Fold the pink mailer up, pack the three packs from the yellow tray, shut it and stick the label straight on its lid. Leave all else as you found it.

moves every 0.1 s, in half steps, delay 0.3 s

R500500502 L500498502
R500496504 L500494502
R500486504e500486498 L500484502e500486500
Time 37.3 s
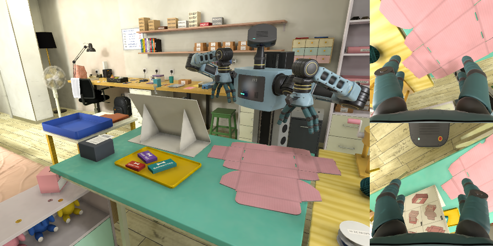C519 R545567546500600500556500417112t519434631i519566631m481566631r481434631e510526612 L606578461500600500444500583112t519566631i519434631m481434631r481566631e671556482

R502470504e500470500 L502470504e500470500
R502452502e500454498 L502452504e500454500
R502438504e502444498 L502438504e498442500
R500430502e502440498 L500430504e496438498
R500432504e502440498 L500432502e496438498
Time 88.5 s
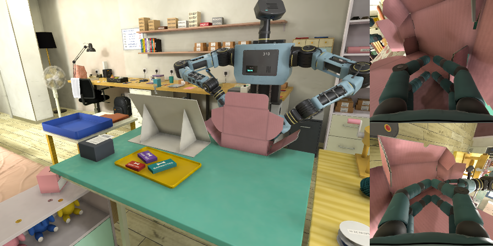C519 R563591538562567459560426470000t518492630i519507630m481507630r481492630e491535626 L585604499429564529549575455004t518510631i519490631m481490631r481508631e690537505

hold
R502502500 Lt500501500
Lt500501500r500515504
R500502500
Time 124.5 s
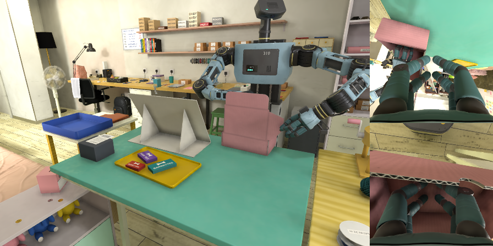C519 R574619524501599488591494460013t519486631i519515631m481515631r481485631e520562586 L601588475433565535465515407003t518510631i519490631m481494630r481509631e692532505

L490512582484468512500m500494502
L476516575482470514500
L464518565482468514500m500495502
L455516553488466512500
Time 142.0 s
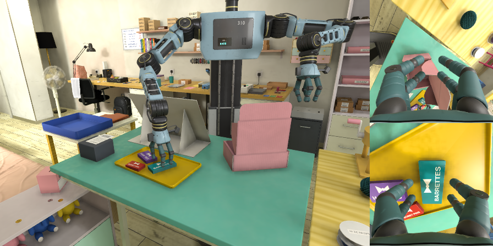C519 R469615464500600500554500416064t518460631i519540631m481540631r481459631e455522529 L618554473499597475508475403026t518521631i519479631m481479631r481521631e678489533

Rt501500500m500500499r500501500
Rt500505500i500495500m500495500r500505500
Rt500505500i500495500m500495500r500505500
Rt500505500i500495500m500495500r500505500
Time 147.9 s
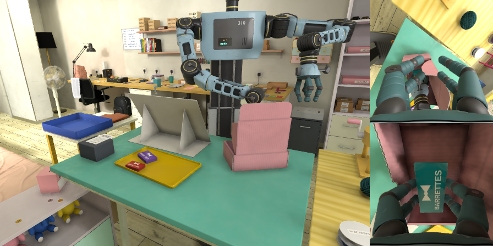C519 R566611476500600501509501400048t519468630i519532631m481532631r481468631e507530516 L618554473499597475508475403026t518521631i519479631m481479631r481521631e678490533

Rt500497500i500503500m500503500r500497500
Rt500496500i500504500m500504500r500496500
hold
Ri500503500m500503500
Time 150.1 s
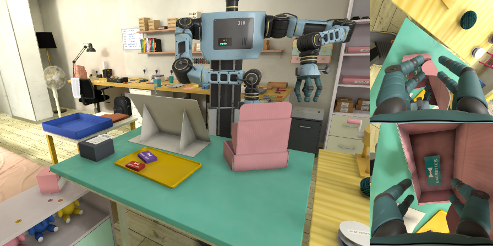C519 R563582479501600499496499400074t519455631i519545631m481545631r481455631e493526512 L618554473498597475508475403026t518521631i519479631m481479631r481521631e678490534

R378416481500534502500e392434483
R361444470502532500500e386444503
R351464464502530500500
R347478462502530500500
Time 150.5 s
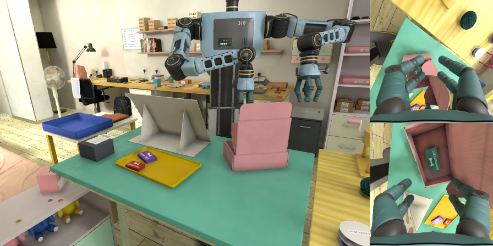C519 R553562480500600499480499402074t519455631i519545631m481545631r481455631e481519509 L618554473498597475508475403026t518521631i519479631m481479631r481521631e678490533

R345488464500530502500
R343500472500530502500
R342512482500530502500
R344528494500530502500
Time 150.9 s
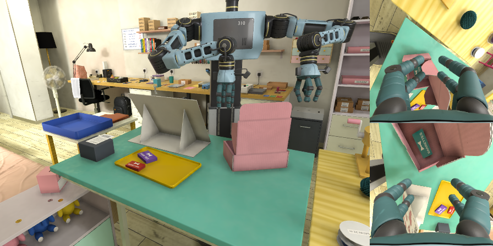C519 R534556475501600500466500406074t519455631i519545631m481545631r481455631e468515511 L618554473498597475508475403026t518521631i519479631m481479631r481521631e678490534

R348542508500530502500
R353556520500530502500
R359564530500528502500
R365572536500528502500
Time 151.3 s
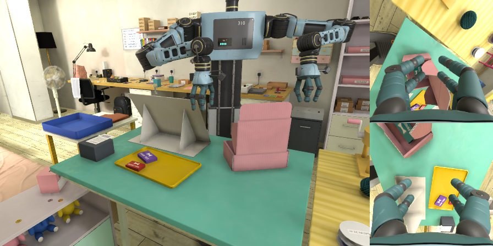C519 R507558471500600500450500414074t519455631i519545631m481545631r481455631e450511524 L618554473498597475508475403026t518521631i519479631m481479631r481521631e678490534

R369578540500528502500
R371580542500528502500
R371582544500528500500
R371582544500528500500
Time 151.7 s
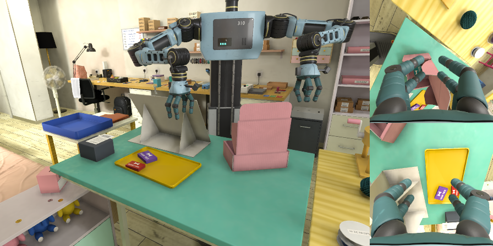C519 R486569475500600500437500422074t519455631i519545631m481545631r481455631e439507538 L618554473499597475508475403026t518521631i519479631m481479631r481521631e678490534

R375584545500526500500
R385596539498524502500
R403610535498520502500
R429628526498516502500
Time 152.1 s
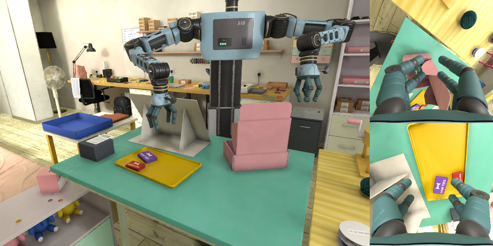C519 R466582481500600501426501433074t519455631i519545631m481545631r481455631e434502548 L618554473499597475508475403026t518521631i519479631m481479631r481521631e678490533

R456632517
R480604511
hold
hold
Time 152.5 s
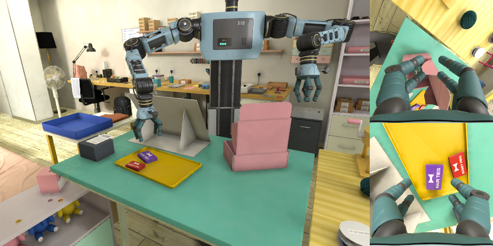C519 R451599485500600500419500441074t519455631i519545631m481545631r481455631e435506549 L618554473499597475508475403026t518521631i519479631m481479631r481521631e678490533

hold
hold
hold
R502500500
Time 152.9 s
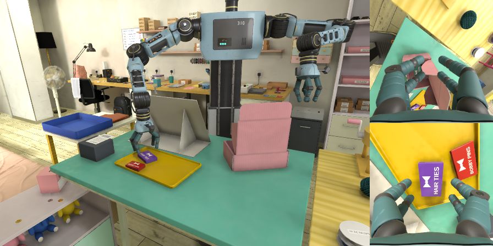C519 R449609486500600500418500442074t519455631i519545631m481545631r481455631e437510548 L618554473499597475508475403026t518521631i519479631m481479631r481521631e678490533

hold
R502514500t500501500i500499500m500499500r500501500
R502540502
R502556504500498500500t500506500i500495500m500495500r500505500
R502558504i500495500r500505500
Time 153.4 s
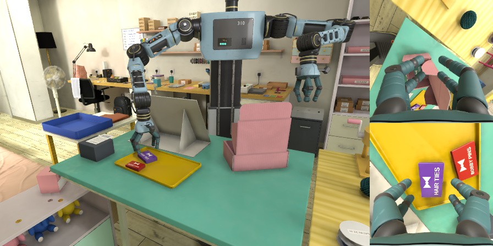C519 R449609486500600500418500442074t519455631i519545631m481545631r481455631e438511548 L618554473499597475508475403026t518521631i519479631m481479631r481521631e678490533

R500542502t500502500i500499500m500499500r500501500
R500524502t500505500i500493500m500493500r500507500
Rt500501500i500499500m500499500r500501500
Rt500505500i500494500m500494500r500506500
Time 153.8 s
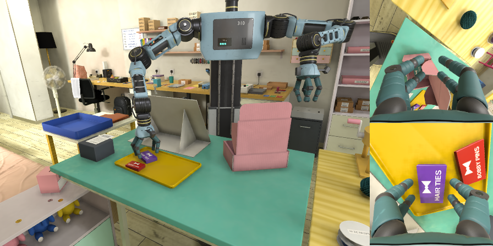C519 R450617486500600500419500442065t519460631i519541631m481541631r481458631e441516546 L618554473499597475508475403026t518521631i519479631m481479631r481521631e678490533

Rt500505500m500496500r500504500
Ri500495500m500495500r500505500
Rt500505500i500495500m500495500r500505500
Rt500499500i500499500m500499500r500505500
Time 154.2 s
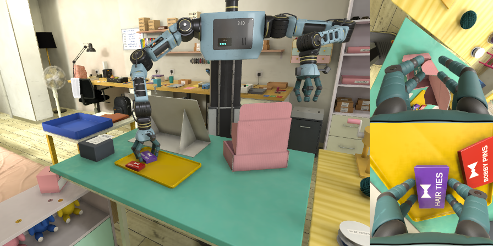C519 R450619486500600500419500441058t519463631i519537631m481538631r481462631e442517546 L618554473499597475508475403026t518521631i519479631m481479631r481521631e678490533

Rt500502500i500497500m500497500r500503500
Rt500506500i500490499m500490499r500509499
Rt500511498i500484497m500484497r500514497
Ri500483497m500484497r500516497
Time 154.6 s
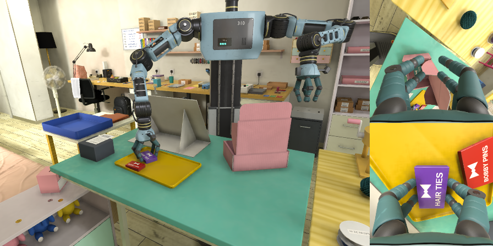C519 R450619486500600500419500441053t519466631i519536631m481535631r481466631e442517546 L618554473499597475508475403026t518521631i519479631m481479631r481521631e678490533

R500488502i500484497r500515497
R502466502
R500446502
R500432502
R500438502
hold
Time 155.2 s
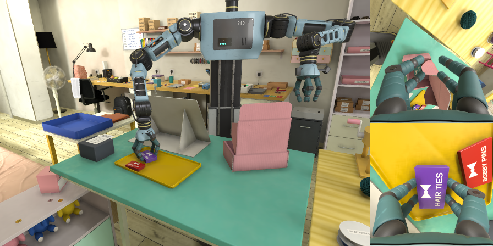C519 R450617486500600500419500441051t519467630i519534631m481534631r481467631e440515547 L618554473499597475508475403026t518521631i519479631m481479631r481521631e678490533

hold
hold
hold
R502498502
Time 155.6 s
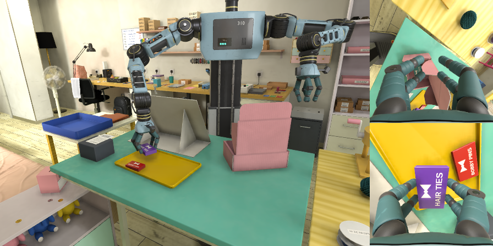C519 R450609486500600500419500441051t519467630i519534631m481534631r481467631e437511549 L618554473499597475508475403026t518521631i519479631m481479631r481521631e678490533

hold
R506474500500496500500
R514434496500488500500e484462502
R534398489500480500500
R558384484500476500500
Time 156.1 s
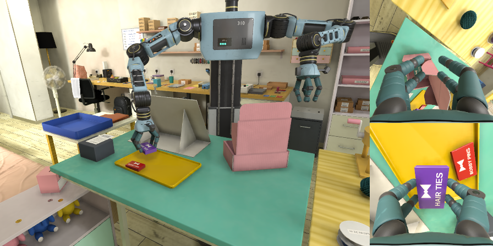C519 R450608486500600500419500441051t519467630i519534631m481534631r481467631e437510549 L618554473499597475508475403026t518521631i519479631m481479631r481521631e678490533

R583388476500474500500
R601398471502474500500
R611406465502474500500
R617410463502474500500
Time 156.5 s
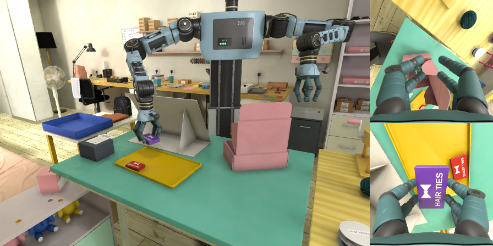C519 R455594484500600500425500434051t519467630i519534631m481534631r481467631e435504549 L618554473499597475508475403026t518521631i519479631m481479631r481521631e678489533

R619412463500474500500
R619412463500474500500
R621414463500474500500
R621416465500474498500
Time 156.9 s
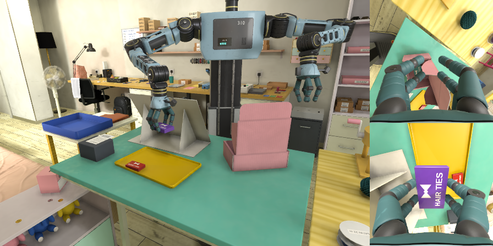C519 R474578478500600500436500423051t519467630i519534631m481534631r481467631e437506543 L618554473499597475508475403026t518521631i519479631m481479631r481521631e678489533

R625422469500474500500
R629428478500474500500e564518416
R634438486500474500500e570514416
R640448496500474500500
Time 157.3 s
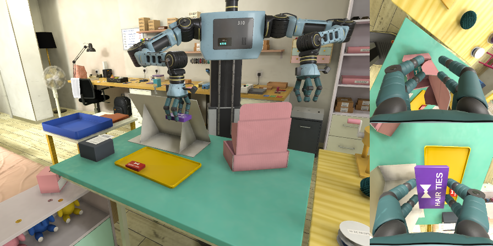C519 R493565473500600500447500415051t519467630i519534631m481534631r481467631e444510532 L618554473499597475508475403026t518521631i519479631m481479631r481521631e678489533

R644464508500472498500
R646478520500472498500
R645492530500472498500
R645502538500474498500
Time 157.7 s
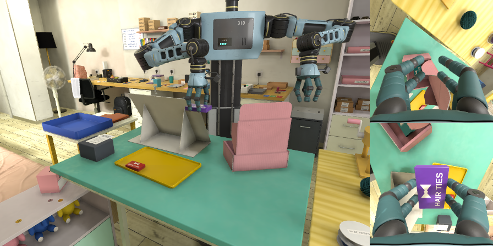C519 R514557471499600500460500408051t519467630i519534631m481534631r481467631e456513519 L618554473499597475508475403026t518521631i519479631m481479631r481521631e678490533

R645512542500474498500
R643520542498474498500
R635536538498472498500
R623560529498470498500
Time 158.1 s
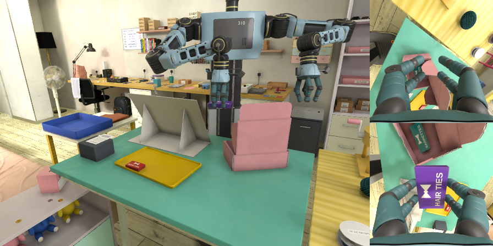C519 R536557475499600501474500404051t519467630i519534631m481534631r481467631e471516511 L618554473499597475508475403026t518521631i519479631m481479631r481521631e678490533

R602586517500470500500e584518492
R578612502500470498500e570520500
R552628489500472498500
R533640481498474498500
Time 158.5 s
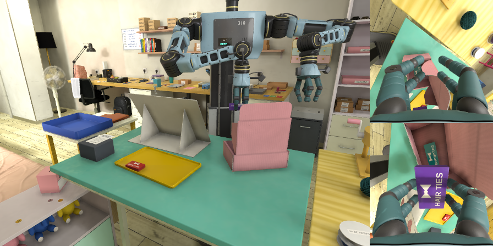C519 R557564480499600500489500401051t519467630i519534631m481534631r481467631e486520508 L618554473499597475508475403026t518521631i519479631m481479631r481521631e678490533

R519646480498476498500
R510648484498482498500
R504648488498488498500
R498644496
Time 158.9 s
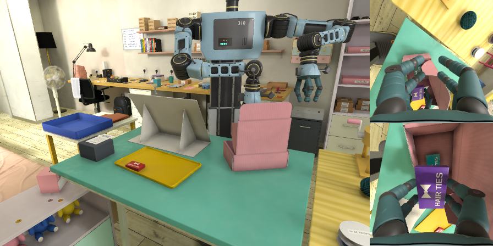C519 R564585478499600501503501400051t519467630i519534631m481534631r481467631e495523509 L618554473499597475508475403026t518521631i519479631m481479631r481521631e678490533

R494626500
R494598502
R492564502t500505500i500492499m500492499r500507499
Rt500499500i500501500m500501500r500500501
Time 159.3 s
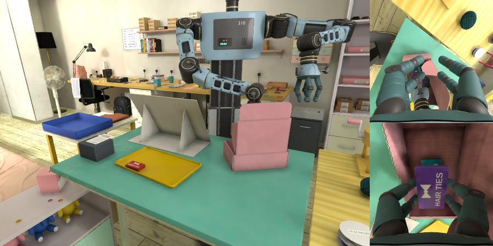C519 R566604476499600501508501400051t519467630i519534631m481534631r481467631e501527512 L618554473499597475508475403026t518521631i519479631m481479631r481521631e678490533

Rt500498500i500502500m500502500r500498500
R496504502t500496500i500504500m500504500r500496500
hold
hold
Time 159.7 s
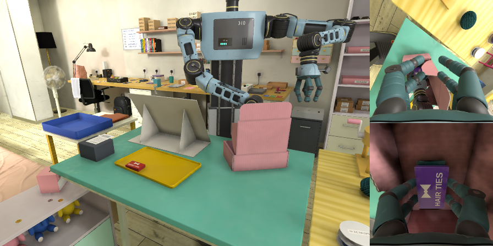C519 R565614476500600500508500400054t519466631i519536631m481535631r481465631e507530515 L618554473499597475508475403026t518521631i519479631m481479631r481521631e678490533

Rt500498500i500501500
Rr500499500
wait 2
R498454502500498500500e478486483
R498410502t500494500i500506500m500506500r500494500
R494370506500494500500t500486500i500514500m500514500r500486500
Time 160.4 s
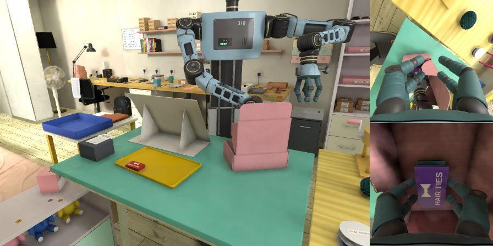C519 R565615476500600500508500400061t519462631i519539631m481538631r481462631e507530516 L618554473499597475508475403026t518521631i519479631m481479631r481521631e678490533

R490356514500490500500
R485352520500484500500
R483350524500480500500e449460471
R479350523500478502500e455456469
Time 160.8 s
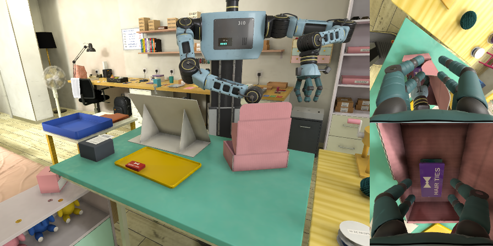C519 R565599477500600500511500401082t519450631i519548631m481548631r481452631e499526512 L618554473498597475508476403026t518521631i519479631m481479631r481521631e678490533

R471352521502476502500e457452471
R454362513502476502500
R430374504502474502500
R402400491502474500500
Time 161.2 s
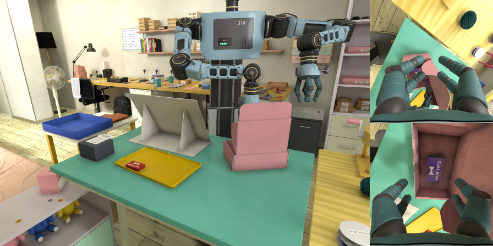C519 R563580479500600499520499402088t519448631i519552631m481552631r481448631e492522509 L618554473498597475508475403026t518521631i519479631m481479631r481521631e678490533

R381424479502474500500
R365450470502474502500
R357468464500476502500
R353480462500476502500
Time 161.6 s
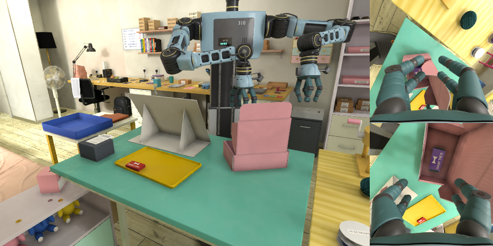C519 R550560479501600499534499406088t519448631i519552631m481552631r481448631e478514506 L618554473498597475508475403026t518521631i519479631m481479631r481521631e678489533

R353486462500478502500
R353496466500478502500
R353506470500478502500e414466554
R353520476500476500500
